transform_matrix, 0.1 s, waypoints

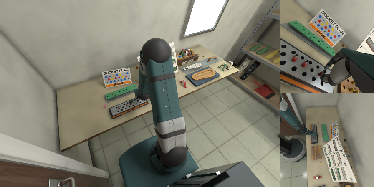R 518 -43 858, 2 0 -100, 99 -13 2, 8, tips 15 31 124, 15 64 125, 6 44 69. Base. Head -23 52. Camera 10 144 1621, 57 -24 -79, -38 -92 0
matrix: 0.126 0.992 0.023 0.518 0.992 -0.126 -0.003 -0.043 0.000 0.023 -1.000 0.858; gripper: 0.008; thumb: 0.015 0.031 0.124; index: 0.015 0.064 0.125; middle: 0.006 0.044 0.069
base: 0.000 0.000 0.000
head: -0.395 0.907

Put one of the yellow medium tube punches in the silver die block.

matrix: 0.133 0.991 0.026 0.520 0.991 -0.133 0.001 -0.065 0.005 0.025 -1.000 0.888; gripper: 0.007; index: 0.015 0.063 0.125; middle: 0.006 0.044 0.071
base: 0.000 0.000 0.001
head: -0.393 0.908
